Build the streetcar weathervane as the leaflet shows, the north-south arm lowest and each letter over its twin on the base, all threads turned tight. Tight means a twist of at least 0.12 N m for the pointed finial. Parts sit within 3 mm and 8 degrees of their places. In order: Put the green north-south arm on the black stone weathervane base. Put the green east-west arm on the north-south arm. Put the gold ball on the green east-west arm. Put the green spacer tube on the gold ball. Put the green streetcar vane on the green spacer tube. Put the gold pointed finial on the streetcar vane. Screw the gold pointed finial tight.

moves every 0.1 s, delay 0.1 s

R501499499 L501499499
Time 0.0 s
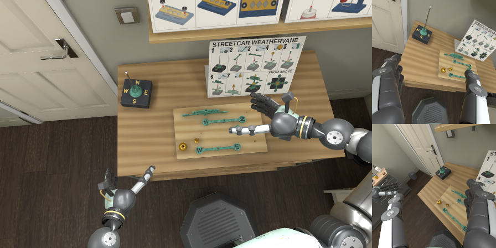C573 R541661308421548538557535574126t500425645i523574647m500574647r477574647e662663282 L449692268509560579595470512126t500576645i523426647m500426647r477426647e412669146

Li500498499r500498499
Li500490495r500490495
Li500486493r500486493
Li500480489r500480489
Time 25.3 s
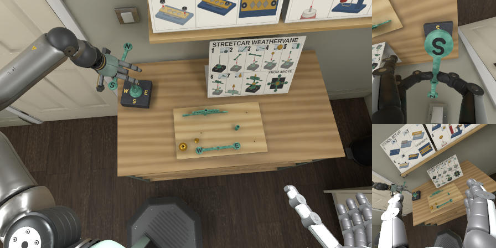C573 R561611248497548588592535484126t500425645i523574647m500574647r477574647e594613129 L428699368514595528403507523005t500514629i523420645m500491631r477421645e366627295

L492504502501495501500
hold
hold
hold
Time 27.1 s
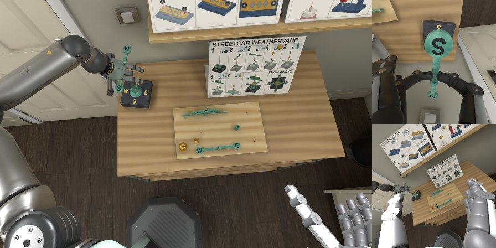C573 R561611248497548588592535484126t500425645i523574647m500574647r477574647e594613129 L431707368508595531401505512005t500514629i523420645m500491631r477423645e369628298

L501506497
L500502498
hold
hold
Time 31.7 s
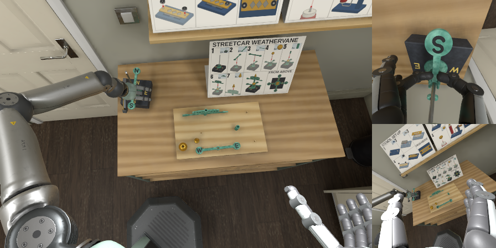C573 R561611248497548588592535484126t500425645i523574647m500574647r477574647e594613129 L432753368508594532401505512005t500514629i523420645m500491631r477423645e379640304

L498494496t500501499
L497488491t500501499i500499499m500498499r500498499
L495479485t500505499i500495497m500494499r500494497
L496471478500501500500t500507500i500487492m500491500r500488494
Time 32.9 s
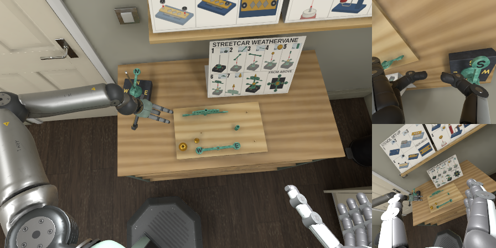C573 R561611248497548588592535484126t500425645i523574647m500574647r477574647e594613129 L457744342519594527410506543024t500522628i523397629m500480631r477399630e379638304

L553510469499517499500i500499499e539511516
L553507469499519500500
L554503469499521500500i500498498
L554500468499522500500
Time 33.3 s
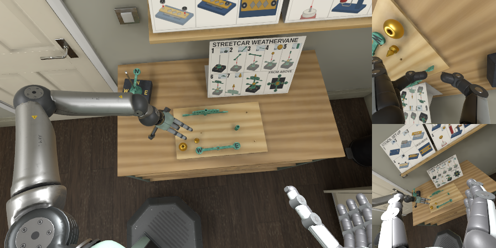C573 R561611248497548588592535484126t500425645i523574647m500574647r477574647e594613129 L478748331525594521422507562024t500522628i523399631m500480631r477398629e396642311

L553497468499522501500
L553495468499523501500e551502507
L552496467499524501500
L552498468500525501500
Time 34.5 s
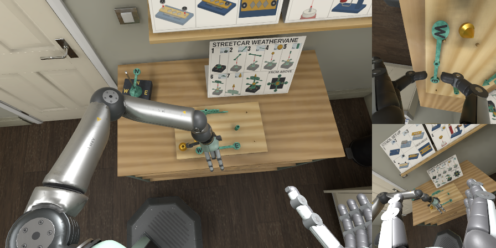C573 R561611248497548588592535484126t500425645i523574647m500574647r477574647e594613129 L527755302528596495491508599024t500522629i523399631m500480631r477398629e440650312

hold
hold
L498500501
hold
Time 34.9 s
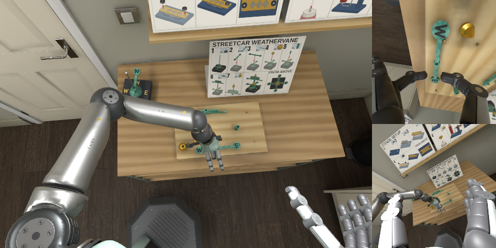C573 R561611248497548588592535484126t500425645i523574647m500574647r477574647e594613129 L527755302528596495491508599024t500522629i523399631m500480631r477398629e440650312

hold
hold
hold
L498505500
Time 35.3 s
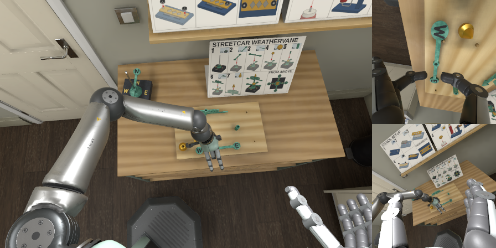C573 R561611248497548588592535484126t500425645i523574647m500574647r477574647e594613129 L527755302528596495491508599024t500522629i523399631m500480631r477398629e439650312

L498513500500499500500
L499521500e507511495
L499525500500498500500e509512494
L499523500
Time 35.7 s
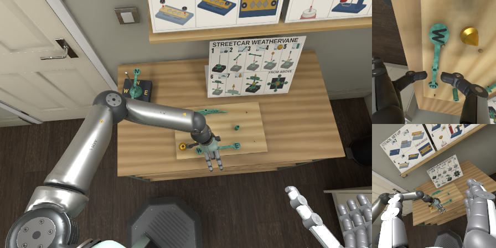C573 R561611248497548588592535484126t500425645i523574647m500574647r477574647e594613129 L527762302528596495489508599024t500522629i523399631m500480631r477398629e441653311

L498519500
L499513500
L499508499
hold
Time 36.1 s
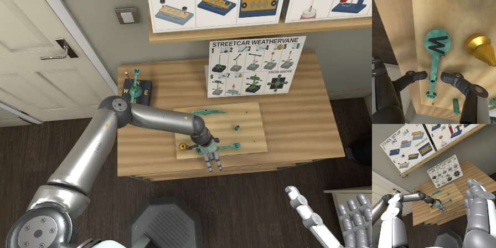C573 R561611248497548588592535484126t500425645i523574647m500574647r477574647e594613129 L527769302528596495488508599024t500522629i523399631m500480631r477398629e443657309

L499500500
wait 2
L499500499
L499500498
L499501497
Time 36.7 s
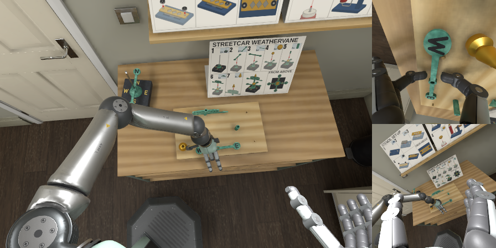C573 R561611248497548588592535484126t500425645i523574647m500574647r477574647e594613129 L527770302528596496488508599024t500522629i523399631m500480631r477398629e443658308

L499501498
L499502499
L499499499t500500501
hold
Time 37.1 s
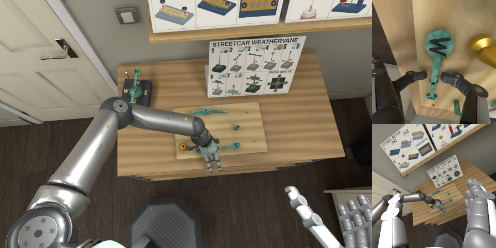C573 R561611247497548588592535484126t500425645i523574647m500574647r477574647e594613129 L527770302528596496488508599024t500521628i523399631m500480631r477398629e443658308

hold
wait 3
Lt500497500i500498498m500503500
Lt500495500m500505500
Lm500505500
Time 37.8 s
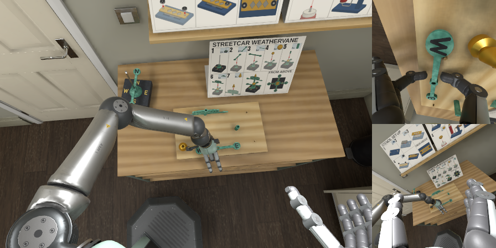C573 R561611248497548588592535484126t500425645i523574647m500574647r477574647e594613129 L527770302528596496488508599022t500520629i523399631m500481631r477398629e443658308

Lt500496500m500505500
Lt500497500m500505500
Lt500497500m500505500
Lt500497500m500505500
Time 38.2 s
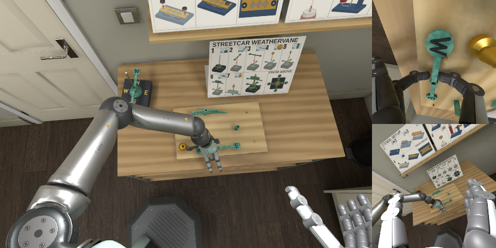C573 R561611248497548588592535484126t500425645i523574647m500574647r477574647e594613129 L527770302528596496488508599012t500516629i523400631m500487631r477398629e443658308

Lt500496500m500505500
Lt500501500m500501500
Lt500495496i500499499m500510493r500501501
Lt500488491i500502501m500521485r500503503
Lt500482487i500505504m500527477r500506505
L499498500i500506505m500526479r500506505
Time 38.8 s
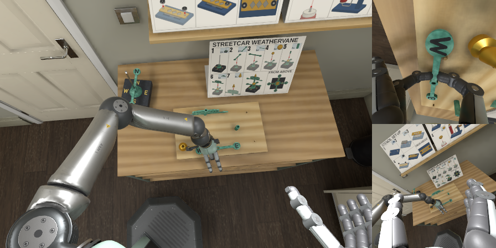C573 R561611247497548588592535484126t500425645i523574647m500574647r477574647e594613129 L527770302528596496489508599006t500514629i523401633m500491630r477398630e443658308

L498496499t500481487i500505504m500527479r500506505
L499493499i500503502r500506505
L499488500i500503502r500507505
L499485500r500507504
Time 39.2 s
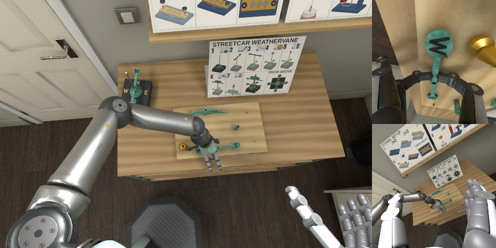C573 R561611248497548588592535484126t500425645i523574647m500574647r477574647e594613129 L527769301528596496489508599005t500514629i523409638m500491630r477405635e443657309

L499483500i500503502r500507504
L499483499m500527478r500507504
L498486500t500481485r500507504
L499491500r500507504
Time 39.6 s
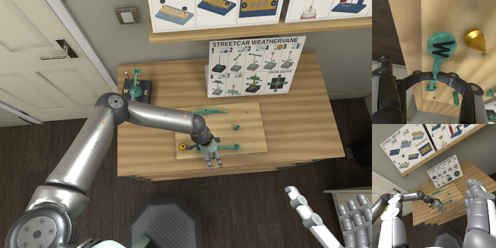C573 R561611248497548588592535484126t500425645i523574647m500574647r477574647e594613129 L527763302528596496488508599005t500514630i523411640m500491630r477412640e441654310

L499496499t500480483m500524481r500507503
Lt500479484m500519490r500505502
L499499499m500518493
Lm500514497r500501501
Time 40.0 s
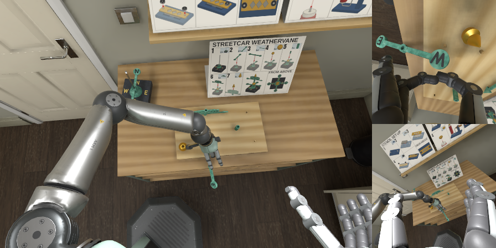C573 R561611248497548588592535484126t500425645i523574647m500574647r477574647e594613129 L527760302528596496488508599000t500512629i523413641m500503618r477421644e440653311

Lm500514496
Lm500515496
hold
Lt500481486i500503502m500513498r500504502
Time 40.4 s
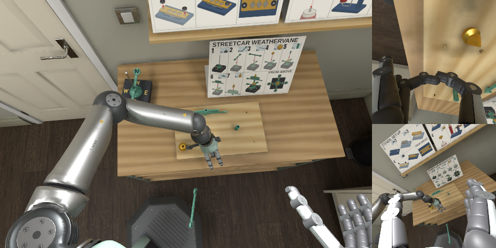C573 R561611248497548588592535484126t500425645i523574647m500574647r477574647e594613129 L527760302528596496488508599000t500512630i523413641m500503619r477422645e440653311

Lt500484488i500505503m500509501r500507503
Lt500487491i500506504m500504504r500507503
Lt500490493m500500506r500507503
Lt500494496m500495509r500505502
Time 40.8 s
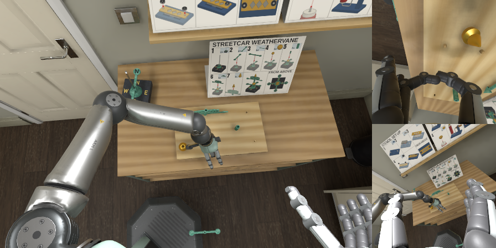C573 R561611248497548588592535484126t500425645i523574647m500574647r477574647e594613129 L527760302528596496488508599000t500513632i523416643m500504620r477427648e441653311

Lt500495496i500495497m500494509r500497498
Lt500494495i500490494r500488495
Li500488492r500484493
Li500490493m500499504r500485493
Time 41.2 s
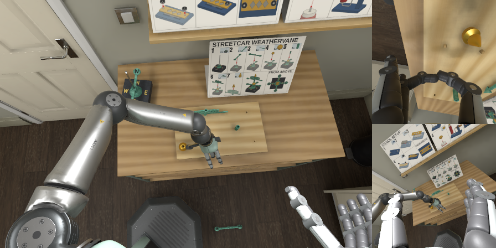C573 R561611248497548588592535484126t500425645i523574647m500574647r477574647e594613129 L527760301528596496488508599000t500514633i523416643m500500625r477427647e441653311

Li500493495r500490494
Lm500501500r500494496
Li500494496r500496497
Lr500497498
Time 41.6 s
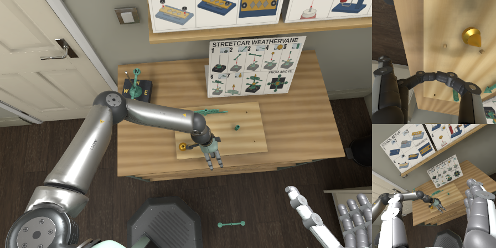C573 R561611248497548588592535484126t500425645i523574647m500574647r477574647e594613129 L527760302528596496488508599000t500511631i523409639m500497629r477413641e441653311

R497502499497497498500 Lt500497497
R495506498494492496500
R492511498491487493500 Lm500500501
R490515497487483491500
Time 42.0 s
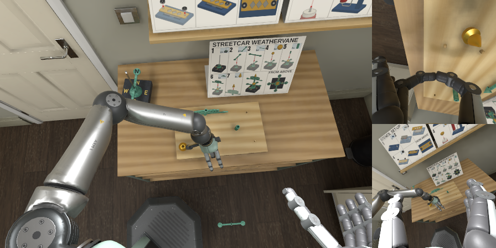C573 R560612247494552585594532488126t500425645i523574647m500574647r477574647e594612130 L527760301528596496488508599000t500511630i523405635m500497628r477410638e441653311

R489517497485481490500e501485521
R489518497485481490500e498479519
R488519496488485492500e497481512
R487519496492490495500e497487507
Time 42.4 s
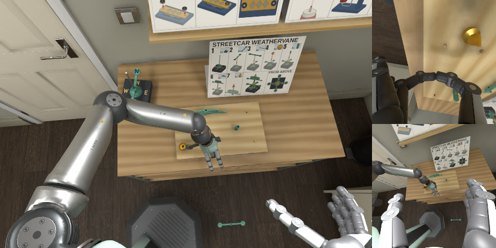C573 R557619246482567572598519506126t500425645i523574647m500574647r477574647e594606137 L527760302528596496488508599000t500511630i523404635m500497628r477410638e441653311

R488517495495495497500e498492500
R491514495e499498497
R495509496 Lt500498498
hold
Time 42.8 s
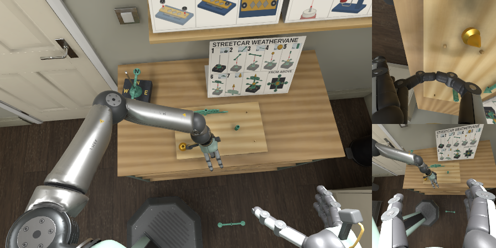C573 R552628244479576561598514517126t500425645i523574647m500574647r477574647e593603137 L526760302528596496488508599000t500511630i523404635m500497629r477410638e440653311

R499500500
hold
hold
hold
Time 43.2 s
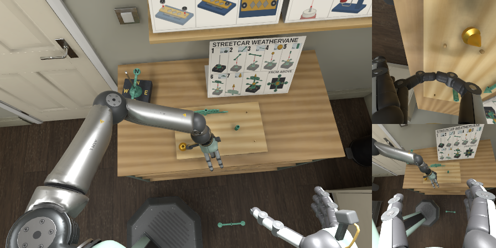C573 R552629244478576561598514517126t500425645i523574647m500574647r477574647e593603137 L527760302528596496488508599000t500512630i523404635m500497629r477410638e440653311

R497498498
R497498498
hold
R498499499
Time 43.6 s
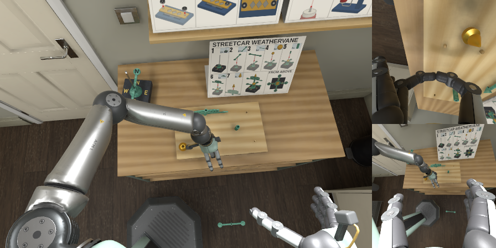C573 R551629244479576561598514517126t500425645i523574647m500574647r477574647e593603137 L527760301528596496488508599000t500512630i523404635m500497629r477410638e440653311

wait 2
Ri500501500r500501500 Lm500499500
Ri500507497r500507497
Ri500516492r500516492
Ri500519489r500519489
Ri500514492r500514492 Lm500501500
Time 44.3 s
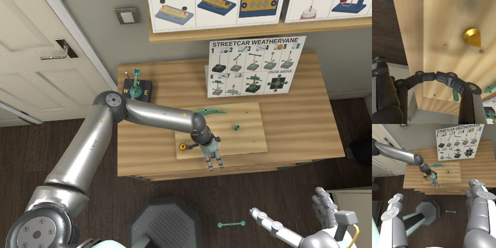C573 R551629244479576561598514517126t500425645i523580644m500574647r477580644e593603137 L527760302528596496488508599000t500511629i523404635m500496628r477410638e440653311

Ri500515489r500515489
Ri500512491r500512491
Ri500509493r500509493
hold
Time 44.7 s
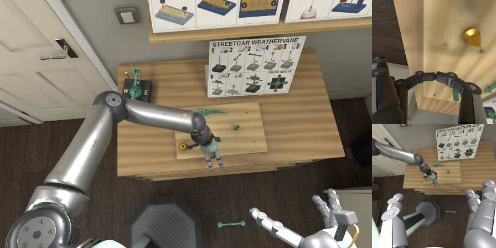C573 R551629244479576561598514517126t500424645i523598632m500574647r477598633e593603137 L527760302528596496488508599000t500511629i523404635m500496628r477410638e440653311

R500502501501501501500t500503500m500498500 L498497499m500500501r500499499
R505512505503506504500t500506500m500494500 L494489499t500502499i500498498m500495501r500495497
R511524509504513509500t500509500m500491500 L489481498500501500500t500508500i500495495m500487502r500491494
R517536513507519514500t500510500m500490500 L480475496499502501500t500512501i500493494m500484502r500489492
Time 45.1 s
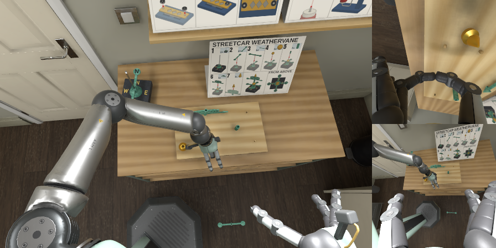C573 R552631245479575563598516513126t500427645i523603629m500571647r477603629e594605136 L526759301528596496488508599000t500511629i523404635m500495629r477409638e439652311

R521544515509523517500t500510500m500490500 L471475494498503501500t500510500
R521548514510525518500t500509500m500489500 L464480494498504501500r500496496
R520548513510526518500t500507500m500489500 L461486493498504501500
R518547511509526518500t500506499m500489499 L459493493498504501500t500501500
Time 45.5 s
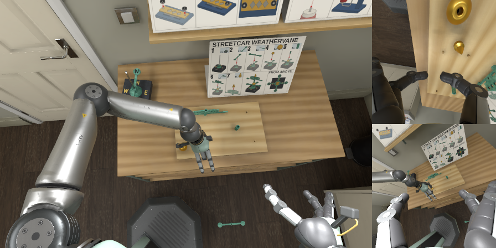C573 R561649251485562577591539486103t500438646i523603629m500559647r477603629e594620127 L514749300527596493493510599023t500521629i523397629m500481631r477398630e427646314

R517548509509526518500t500506499m500489499e496524488 L458499493498504501500e466493500
R517548508510526518500t500507499m500489496e497523491 L458502493498504500500r500498498e466494498
R516547506510526518500t500508500m500489492 L458502493498503500500t500499500
R514546503510526518500t500508500m500489488 L459502493498503500500
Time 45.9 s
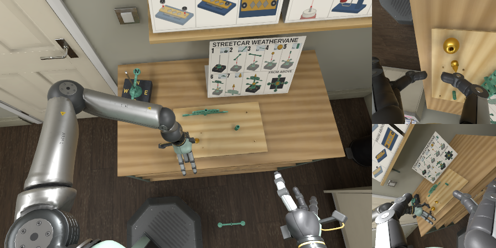C573 R570669256502549587566565462083t500445645i523603629m500545646r477603629e593631121 L496747297526596489498512599025t500522629i523397629m500480631r477402633e411643314

R513546501510526518500t500509498m500489487 L459502493499503500500r500498498
R512547499510526518500t500509495m500490491 L458502493499503500500
R511545497510525518500t500509492m500490496 L459501493498503499500
R510545496510526518500t500509489m500490499e496541522 L458501493r500497498
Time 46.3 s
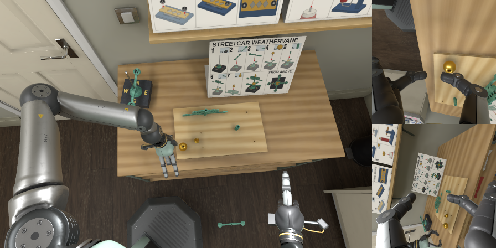C573 R576689257524540588528584454059t500454644i523603629m500531632r477603629e592644123 L478748294525596486503514599024t500522629i523397629m500480631r477403634e395642311

R509546494510526518500t500510488m500495500e493545527 L457501493499502499500
R507544492509526518500t500510491m500495500 L459501493499502498500r500496496
R507545490509526518500t500509495m500497500 L459501493499501497500r500495496
R506543489509526517500t500507498 L460500493499501497500
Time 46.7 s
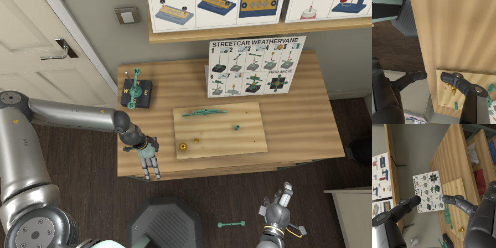C573 R581709254545539580486592463039t500467631i523603629m500523631r477603629e589661132 L460749291526595483506516598024t500522629i523397629m500480631r477401633e378639303

R505543487509526518500t500506500 L459500493500501497500
R504544485510527518500t500506501 L458499493500500497500
R504543484510527518500t500504499i500499501m500496498r500499500e477534519 L458499492500499496500
R503541482509526518500t500499500i500499500m500499500e479528515 L459498493500499496500
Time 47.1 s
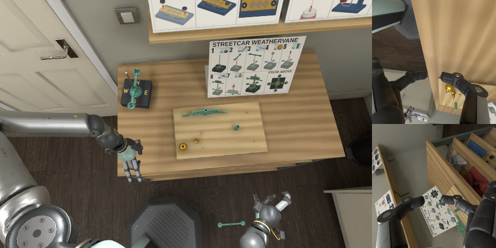C573 R584729249562544565452587488029t500474629i523603629m500520631r477603629e580680141 L442749289530593482508517598024t500522629i523397629m500480631r477397629e362633292

R503541480509526518500t500502500e479524509 L459498493500499495500
R502542478509525518500t500503499m500496498r500501500e480521503 L459497493501498494500e475485465
R502542476509526519500t500501500m500501500 L458496493502497493500e476484462
R500541474509526519500t500502500i500504496r500501500 L459496493502497493500e480485464
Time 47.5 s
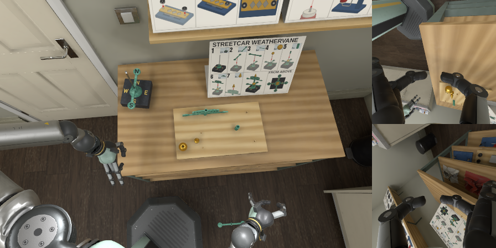C573 R585747240570555546432570522025t500476629i523599633m500519630r477602629e572690144 L424749286538591482507516598024t500522629i523397629m500480631r477397629e350626277

R499540472509525518500i500504496 L458495492502496492500
R499540471508524518500 L459494493502495490500
R499540469509525519500t500501500 L461494493503494489500
R498541466509525519500 L466494494504494490500
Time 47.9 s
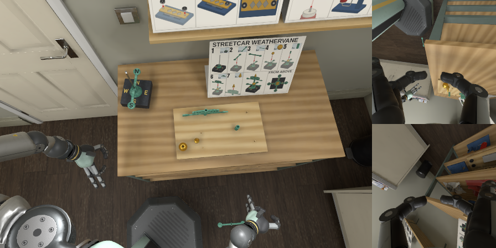C573 R584766228567569527431545556024t500477629i523598633m500519630r477603629e563696138 L406747283550586487503513599024t500522629i523397629m500480631r477397629e342619262

R496540464509525519500i500504496 L473494495503494491500
R496541462509525519500 L480495496502495492500
R496540460509525519500e443516473 L487496497502497494500
R495540458509526519500e439515480
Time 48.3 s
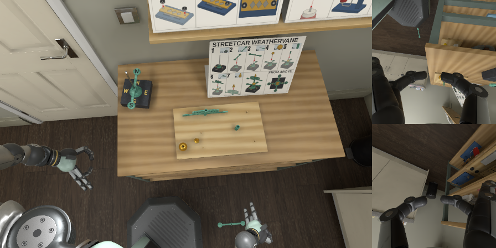C573 R583782215556582515446522582024t500478629i523598633m500520630r477603629e545703124 L394744282561579495496510599024t500522629i523397629m500480631r477397629e339616252

R494538457509525518500i500504496e442512489 L499499499
R495532463508521515500
R496527469506517512500
R497519478504512508500
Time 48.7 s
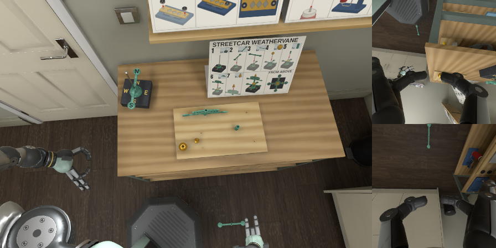C573 R579800196534594509481497598024t500478629i523597634m500520630r477603629e521708119 L392744281564577497495508600024t500522629i523397629m500480631r477397629e339616251

R498512485503508506500i500504497
R499505492
hold
Ri500504496
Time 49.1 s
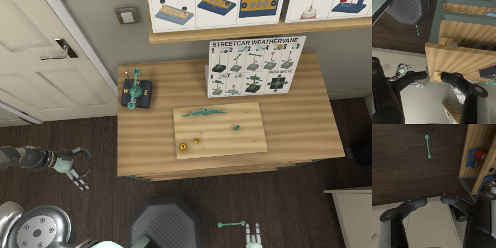C573 R578806189527596510494491599024t500478629i523598633m500520630r477603629e514709120 L392744281564577497495508600024t500522629i523397629m500480631r477397629e339616251

R501500500
Ri500504497
hold
R502500500 L501499499
R504501500i500501499 L502499499
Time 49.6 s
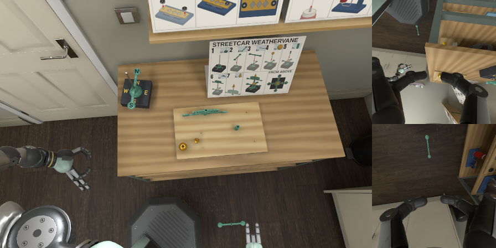C573 R578806190527596510494492599024t500478629i523602630m500520630r477603629e515709120 L392744281564577497495508600024t500522629i523397629m500480631r477397629e339616251

R503501500
hold
hold
hold
R500502499 L500501498
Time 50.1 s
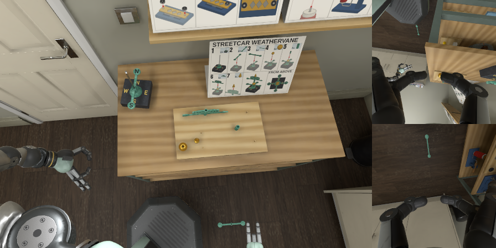C573 R579807190527596510494492599024t500478629i523602629m500520630r477603629e515709121 L392744281564577497495508600024t500522629i523397629m500480631r477397629e339616251

R500505499e499505501 L500504498e499506496
R500508500e499510500 L501508499e499510496
R500511499e500513499 L501511499e500512498
R501514499e500515500 L500513499e500514500
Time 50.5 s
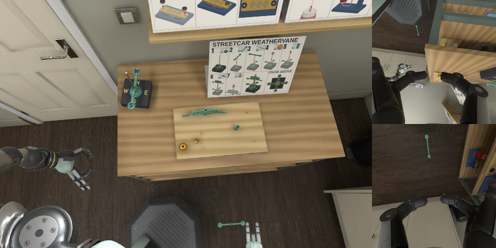C573 R579809190527596510494492599024t500478629i523602629m500520630r477603629e515711121 L392747281564577497495508600024t500522629i523397629m500480631r477397629e339619250

R501517499e500518500 L500516499e500516499
R501520500e500520500 L501520499e500520500
R500523499e501521501 L501522499e500522501
R500526499e501521502 L500525500e500524503
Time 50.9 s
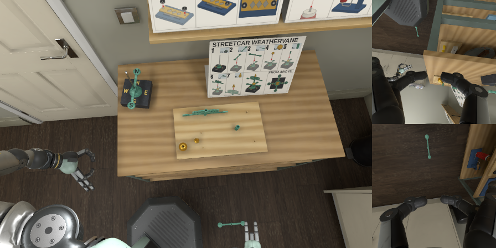C573 R579818190527596510494492599024t500478629i523602629m500520630r477603629e515719121 L392755281564577497495508600024t500522629i523397629m500480631r477397629e339626250

R500524499e501521502 L500523499e500523502
R501522500e501521501 L501521499e500521501
R501520500e500521500 L501519499e500520500
R501520499e500521500 L501519499e500520499
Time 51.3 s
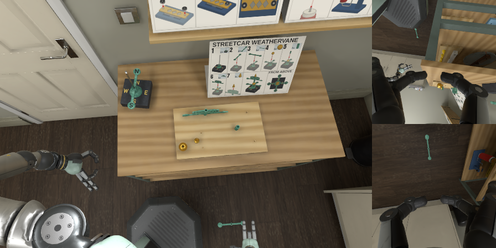C573 R579827190527596510494492599024t500478629i523602629m500520630r477603629e515728122 L392764281564577497495508600024t500522629i523397629m500480631r477397629e339636251

R500519499e500520500 L501519499e500520499
R500520500e500520500 L501520499e500520501
R500520500e500520500 L500519499e500519500
R501521500e500520500 L500520499e500520500
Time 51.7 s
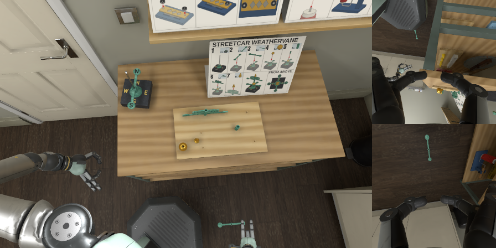C573 R579837190527596510494492599024t500478629i523602629m500520630r477603629e515737122 L392774281564577497495508600024t500522629i523397629m500480631r477397629e339645251

R501520499e500521500 L501520500e500520500
R500520499e500521500 L501520500e500521500
R500521499e500521500 L500520499e500520499
R500520500e500521500 L500519499e500519499
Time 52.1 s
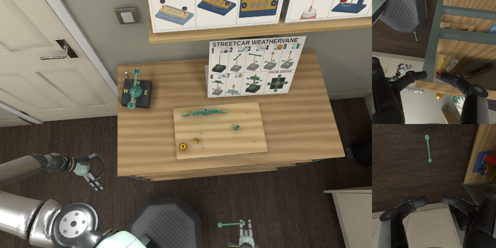C573 R579846190527596510494492599024t500478629i523602629m500520630r477603629e515746122 L392783281564577497495508600024t500522629i523397629m500480631r477397629e339654251

R500521500e500521500 L500520499e500520500
R500521499e500521500 L501520499e500521500
R501520499e500520500 L501519499e500520499
R501519499e500520500 L501519499e500519499
